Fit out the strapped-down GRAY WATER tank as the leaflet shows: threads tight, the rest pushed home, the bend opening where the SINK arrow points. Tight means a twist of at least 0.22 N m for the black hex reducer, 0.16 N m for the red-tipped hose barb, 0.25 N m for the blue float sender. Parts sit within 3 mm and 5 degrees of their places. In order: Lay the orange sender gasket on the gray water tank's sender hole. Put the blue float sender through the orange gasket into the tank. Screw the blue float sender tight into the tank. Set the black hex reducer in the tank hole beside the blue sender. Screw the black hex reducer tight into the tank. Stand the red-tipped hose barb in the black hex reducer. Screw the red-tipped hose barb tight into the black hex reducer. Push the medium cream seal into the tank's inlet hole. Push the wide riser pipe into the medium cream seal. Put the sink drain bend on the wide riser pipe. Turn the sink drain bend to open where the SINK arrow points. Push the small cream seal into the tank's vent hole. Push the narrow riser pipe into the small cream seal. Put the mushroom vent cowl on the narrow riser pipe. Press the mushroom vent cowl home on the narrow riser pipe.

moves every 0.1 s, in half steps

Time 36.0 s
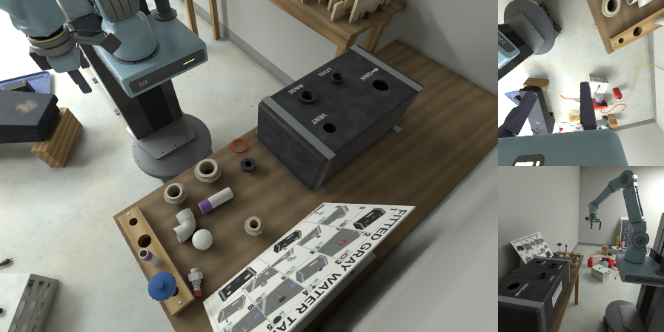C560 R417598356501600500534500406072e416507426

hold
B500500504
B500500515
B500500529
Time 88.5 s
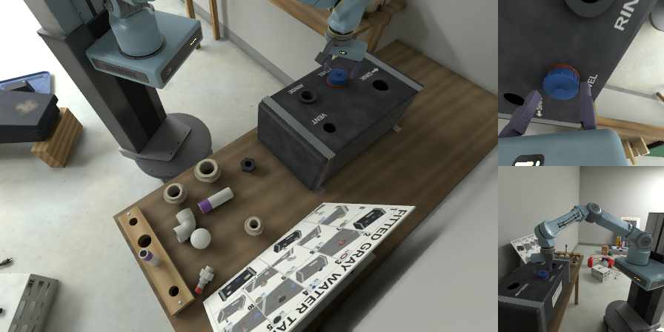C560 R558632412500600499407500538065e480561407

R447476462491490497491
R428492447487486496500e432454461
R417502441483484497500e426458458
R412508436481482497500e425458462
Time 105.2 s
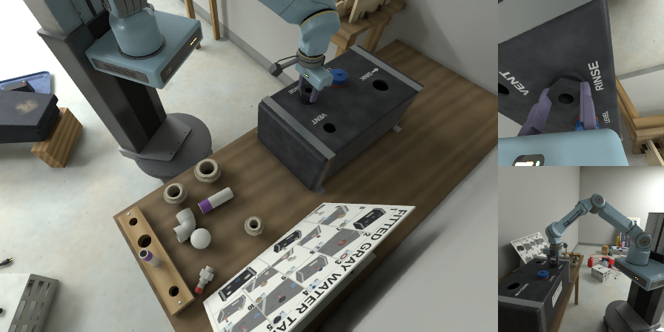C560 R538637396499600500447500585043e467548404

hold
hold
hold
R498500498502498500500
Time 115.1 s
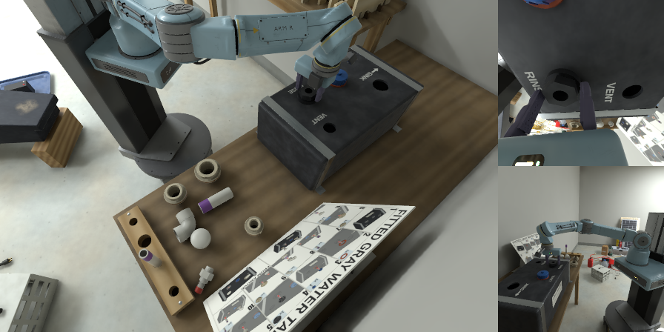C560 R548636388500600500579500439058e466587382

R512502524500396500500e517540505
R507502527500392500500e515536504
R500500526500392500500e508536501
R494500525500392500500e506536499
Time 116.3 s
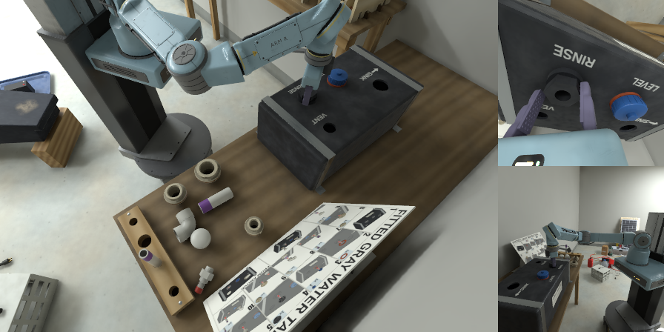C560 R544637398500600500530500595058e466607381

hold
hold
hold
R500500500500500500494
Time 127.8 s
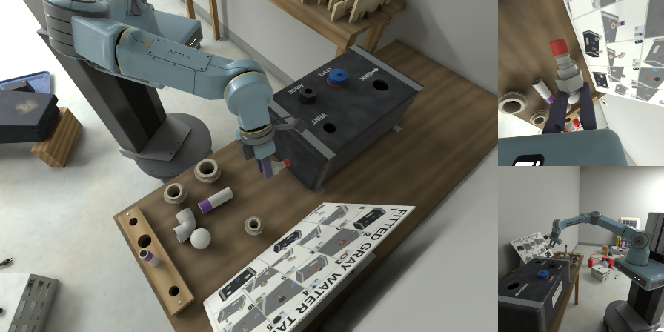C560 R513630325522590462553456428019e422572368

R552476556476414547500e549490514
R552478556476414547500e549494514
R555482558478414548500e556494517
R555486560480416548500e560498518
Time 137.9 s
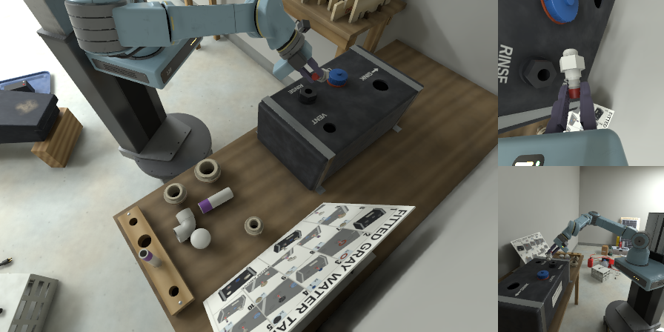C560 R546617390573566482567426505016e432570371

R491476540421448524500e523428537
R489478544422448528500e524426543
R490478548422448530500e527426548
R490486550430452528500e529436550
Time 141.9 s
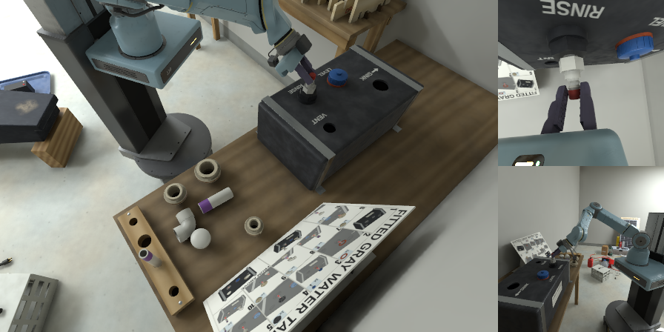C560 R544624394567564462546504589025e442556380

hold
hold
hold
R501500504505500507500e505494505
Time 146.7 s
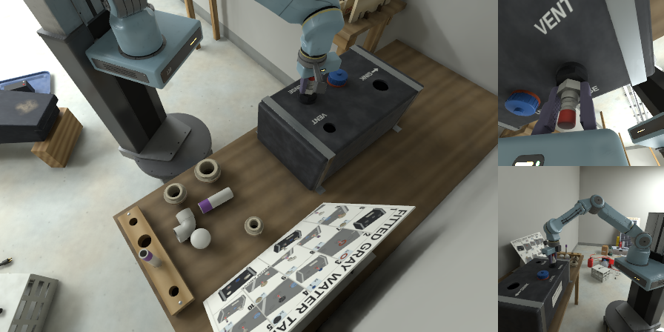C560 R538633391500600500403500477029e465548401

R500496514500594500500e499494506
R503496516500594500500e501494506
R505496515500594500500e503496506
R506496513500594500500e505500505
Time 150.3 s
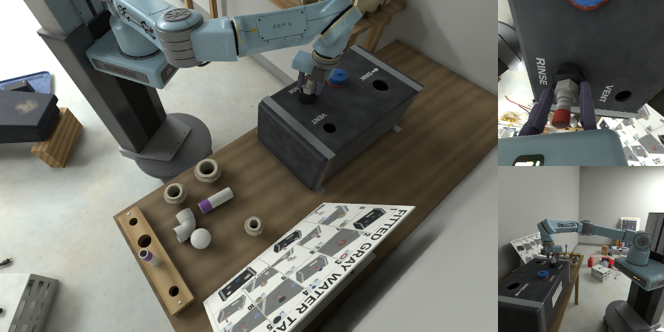C560 R547633390500600500592500461042e465589382

R503500518500394500500e506538501
R499502520500392500500e506538501
R496500521500392500500e508538501
R493500517500394500500e502542500
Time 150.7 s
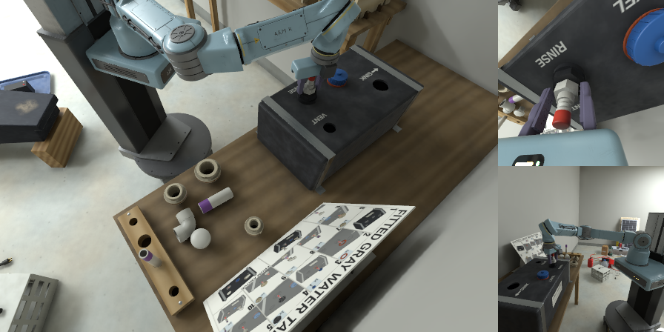C560 R547632394500600500591500541042e467597382

R489502516500392500500e502544500
R490502510500412500500
R490498502500444500500
R491500497500474500500
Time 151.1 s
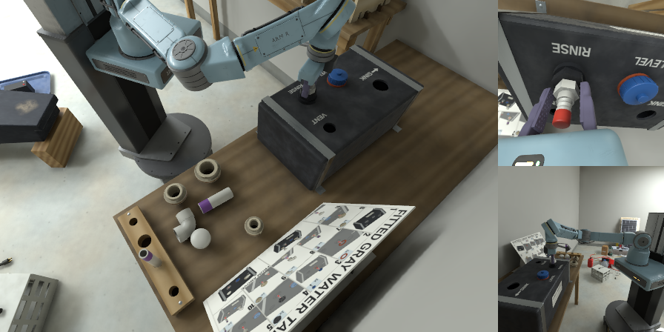C560 R544632396500600500549500587042e467604382

R495502495500490500484
R497500496
hold
hold
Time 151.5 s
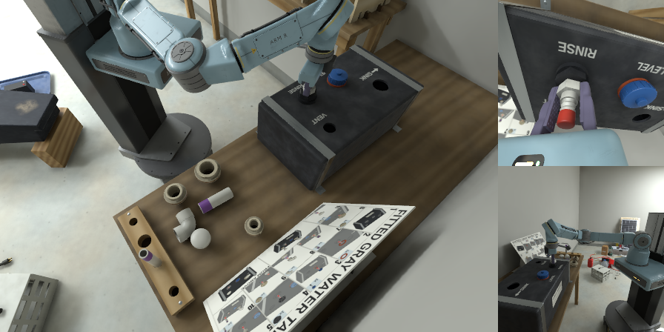C560 R544633396500600500545500589030e466605381

R500500500500502500494
hold
R500500500500500500500
hold
hold
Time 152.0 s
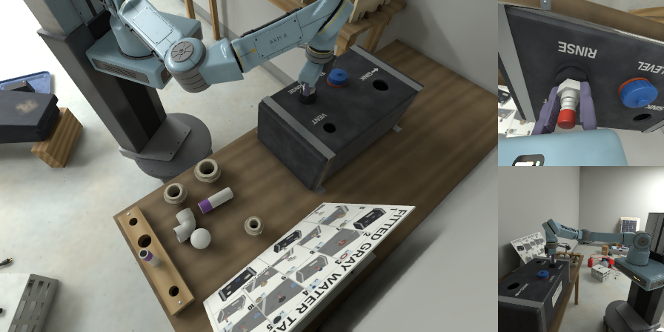C560 R544633396500600500545500589029e466605381

R502500498500526500500
R505500495500554500500e502484500
R507500493500578500500
R508500490500594500500e500462500
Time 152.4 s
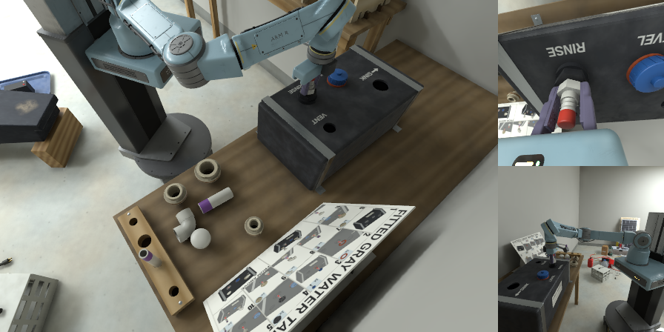C560 R545633395500600500579500561029e466601381

R506500489500602500500e494462499
R504500487500602500500e494462499
R502500486500604500500e492458499
R500498486498602500500e490460500
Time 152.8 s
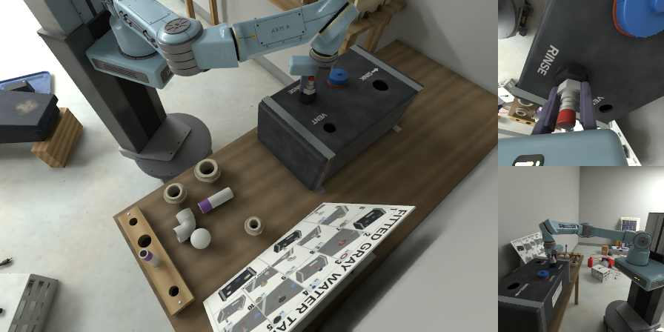C560 R546633392500600500600500497029e465592381

R496498487498600500500e490460500
R494498487500600500500e490460500
R492498489500600500500e490458502
R490498490498602500500e488458502
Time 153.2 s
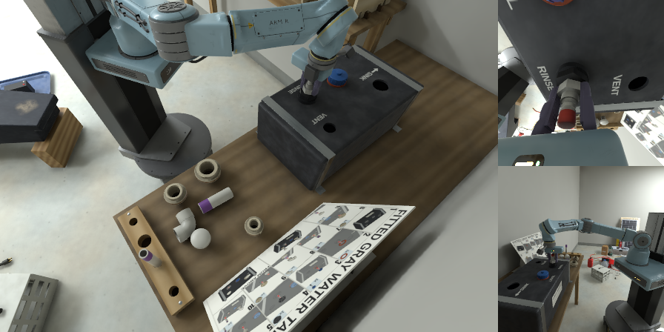C560 R545633390500600500563500422029e463584381

R488498492500602500500e486458502
R487498494500602500500e489458504
R487498498500600502500e492454510
R486498500500600500500e490452510
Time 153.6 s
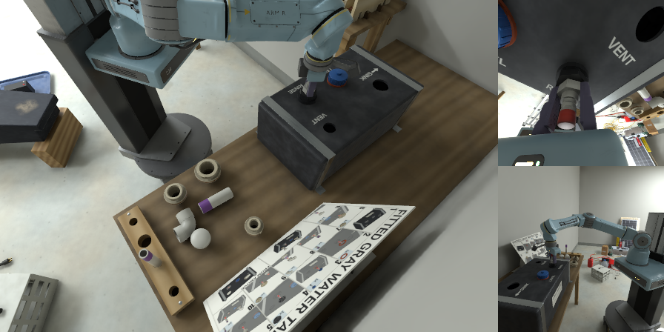C560 R542633389500600500490500400029e460575382

R487498504500600500500e492452514
R487498506500602502500e497452519
R489498508500604500500e499452520
R490498510500602500500e500454522
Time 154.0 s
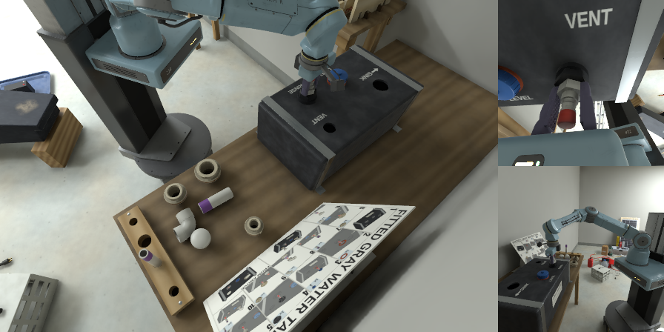C560 R539633390500600500423500436029e459565385

R492498514500600500500e505456528
R494498513500600500500e507456531
R498498514500602500500e512460534
R501498516500602500500e514462536
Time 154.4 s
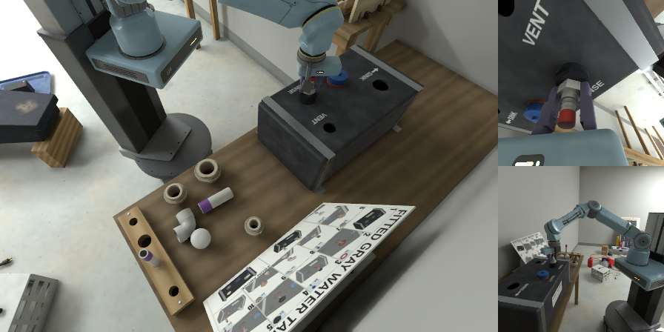C560 R538633392500600500400500507029e461555392

R503498516500600500500e517466538
R505498515500598500500e519470537
R506498511500580500500
R506496509500556500500
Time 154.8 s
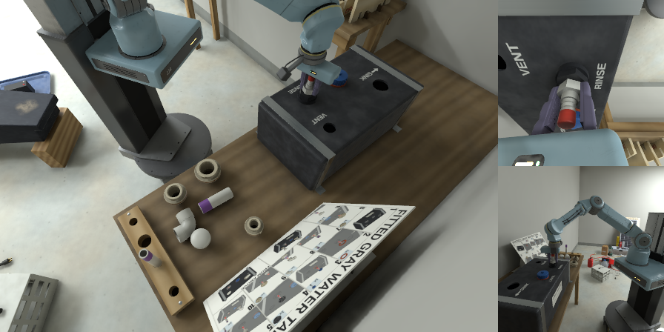C560 R539633394500600500426500567029e464549399

R503496506500530500500
hold
hold
R501496504500498500513
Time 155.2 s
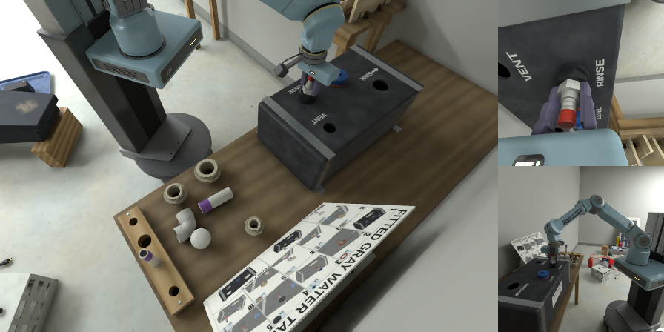C560 R539633395500600500432500574029e465548401

hold
hold
hold
R498502498500496500500
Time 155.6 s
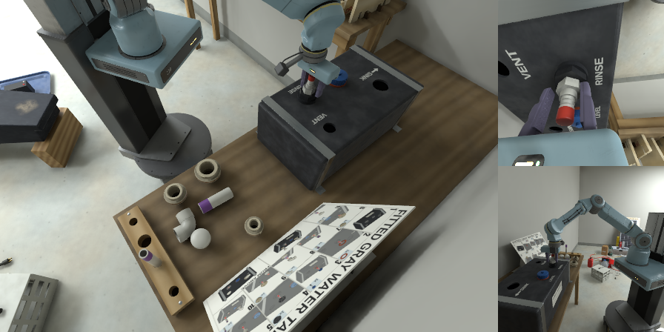C560 R539633395500600500432500573042e465548402

R494502499500474500500
R488500500500448500500
R487500494500422500500e478518465
R489500486500402500500e476530455
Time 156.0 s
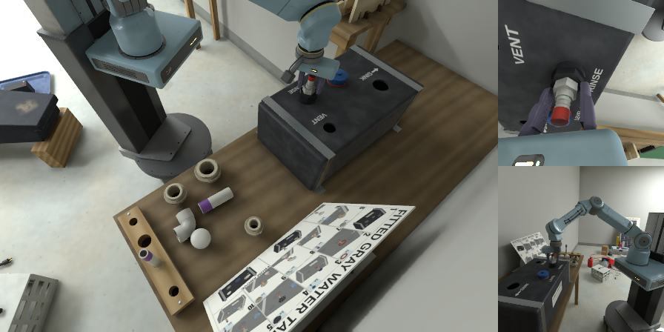C560 R537633394500600500406500535042e462550397

R494502479502396500500e480538457
R501500480500394500500e485542460
R505500481500394500500e490544463
R507500483500394500500e494546466
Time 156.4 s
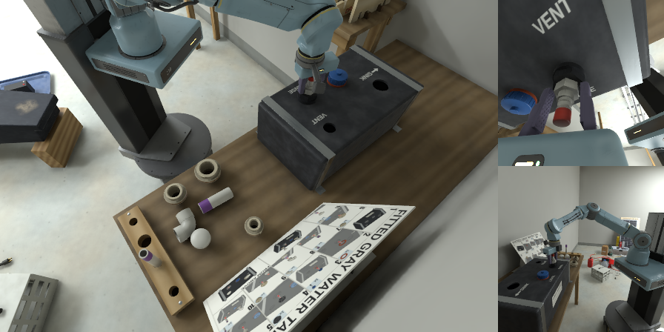C560 R537633390500600500410500456042e458559388

R509502484500394500500e497550472
R512502486500394502500e502552477
R514500489500394502500e507554481
R517500493500392500500
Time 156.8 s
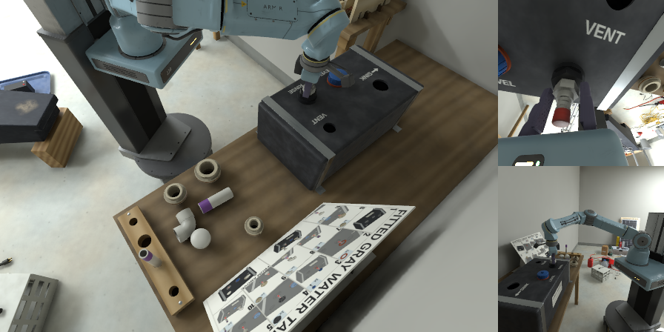C560 R540633387500600500470500404042e459570383

R520502497500392500500
R520502501500394500500e517548495
R519502505500392500500e517552495
R515500507500394500500e520546499
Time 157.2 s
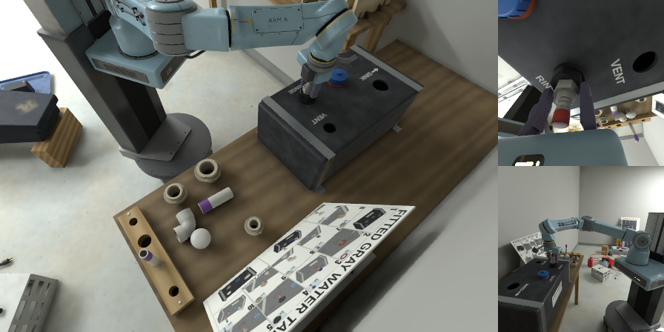C560 R545633388500600500550500413042e462581381

R514500512500394500500e516540501
R513502514500394500500e519540503
R511502516500392500500e517542503
R507500519500392500500e515538504
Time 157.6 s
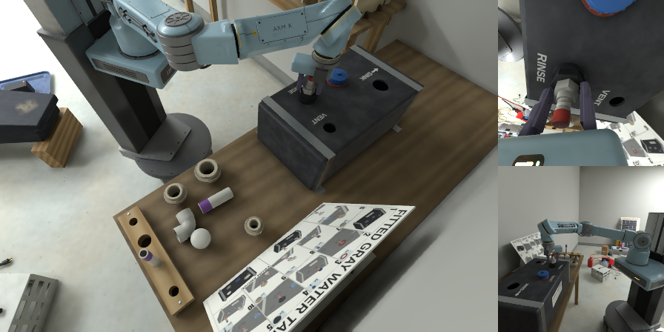C560 R547633391500600500597500476042e465590382

R501500520500394500500e513540502
R499500520500392500500e511540502
R495502517498394500500e502538500
R491502518498394500500e502540500
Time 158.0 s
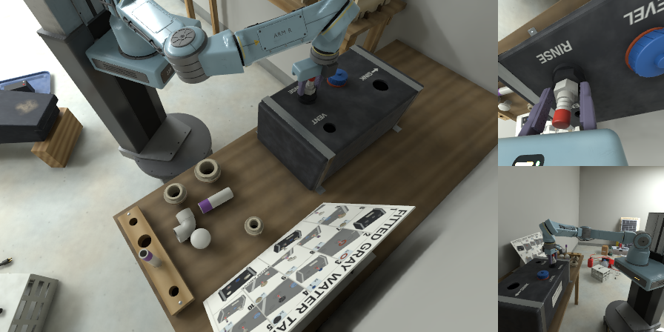C560 R546633395500600500584500554042e467598382

R488500514500394500500e500540498
R486500513502398500500e500534498
R487500504500424500500e493518495
R491500497500456500500e493504495
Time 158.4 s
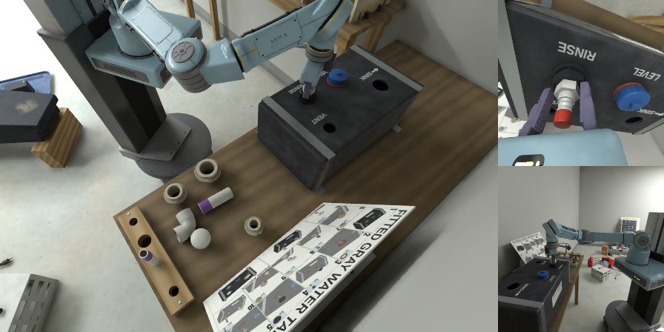C560 R544633397500600500538500593042e466605381

R495502495500480500500e493498495
R497500494500494500484
hold
hold
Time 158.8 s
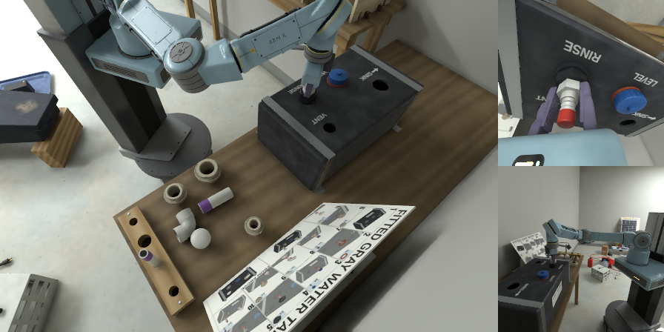C560 R543633396500600500528500596030e465605381

hold
R500500500500502500494
hold
hold
hold
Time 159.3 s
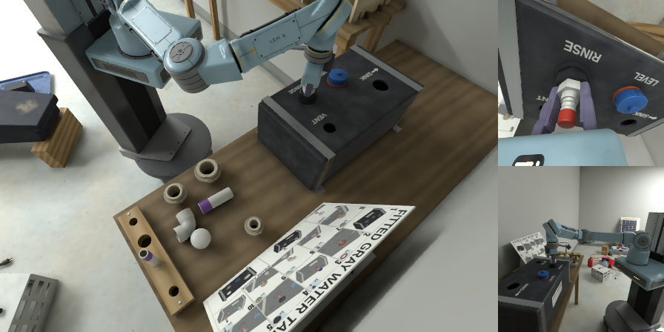C560 R543633396500600500529500596029e465605381

R504500497500526500500
R506500497500554500500
R509500494500576500500e498474500
R509500492500594500500e500470502
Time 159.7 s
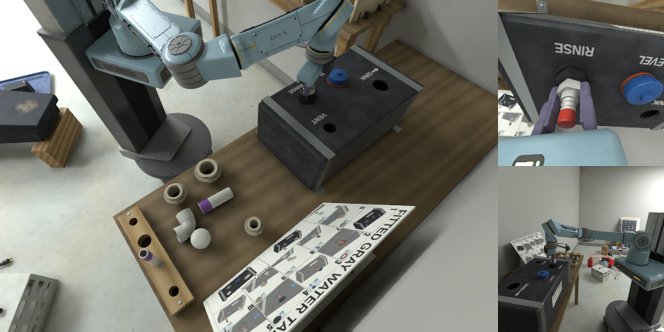C560 R544633395500600500560500580029e465600380

R508500488500602500500e502460502
R506500487500602500500e500456502
R504500487498602500500e496458503
R502500486500602500500e498462502
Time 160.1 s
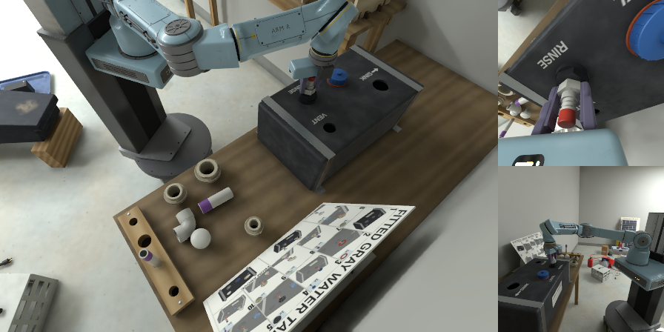C560 R546633393500600500599500515029e465592381

R500500486500602500500e496462503
R496500487498602500500e494458503
R494500487500602500500e492456503
R492500489500600500500e490460504
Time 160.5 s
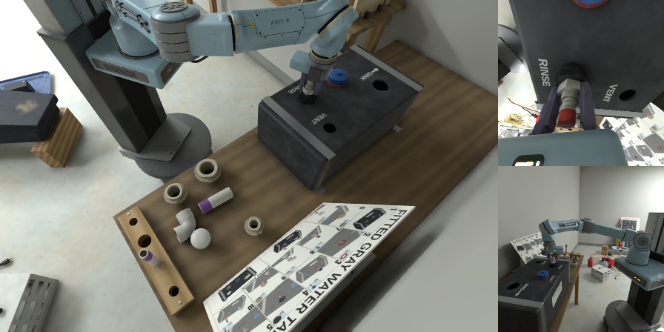C560 R545633390500600500581500441029e463583381

R490500492500600500500e490460504
R489498494500602500500e491458506
R487498496500600500500e491458508
R487498498500600500500e492456510
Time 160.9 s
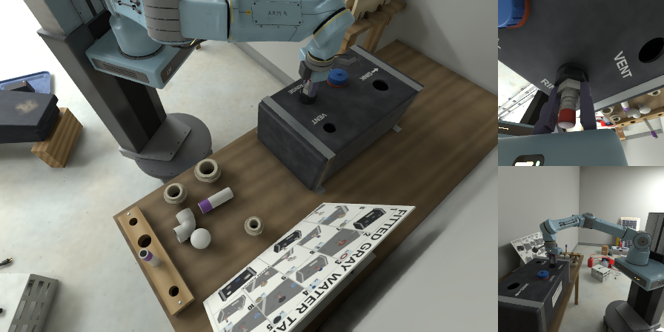C560 R543633389500600500517500402029e461574383

R488498500500600500500e494454513
R487498504500600500500e494454515
R489498506500602500500e497456519
R489498508500600500500e500456522
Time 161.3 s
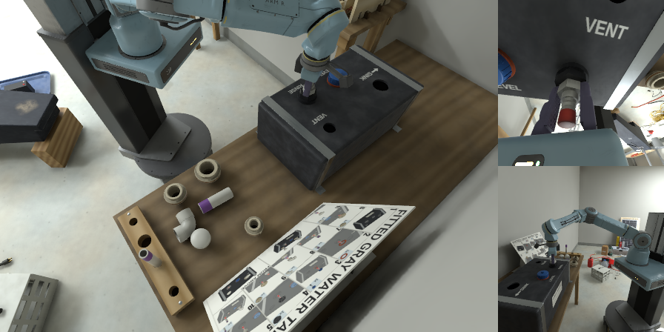C560 R540633389500600500445500417029e460565386

R492498512500602500500e503454528
R494498513500600500500e505456530
R496498513500602500500e510460533
R498498514500600500500e512464534
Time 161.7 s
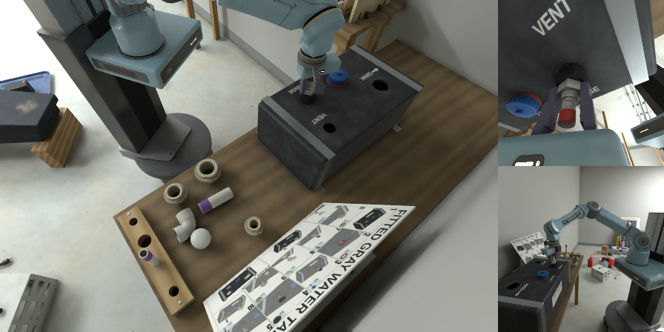C560 R538633391500600500402500480029e461555392

R501498516500600500500e514466536
R502498514500594500500e514470534
R504498511500572500500e510486521
R503498508500542500500e503500504
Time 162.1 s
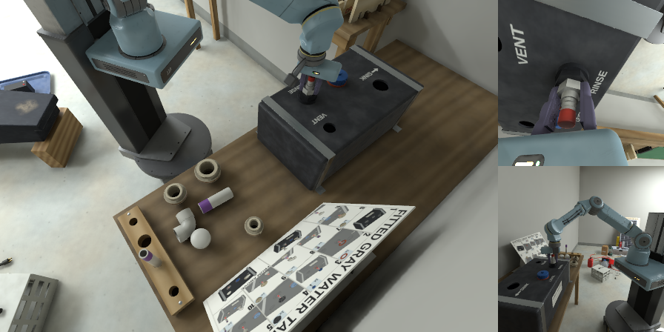C560 R539633394500600500411500545029e464550398

R503498504500520500500e500502498
hold
R500498502
hold
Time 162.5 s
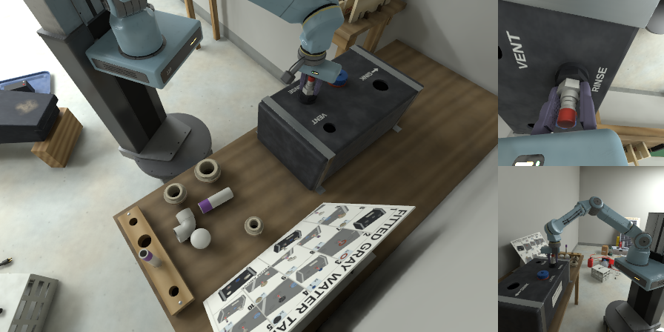C560 R539633394500600500414500550030e464550398

R500498502500506500511
hold
hold
hold
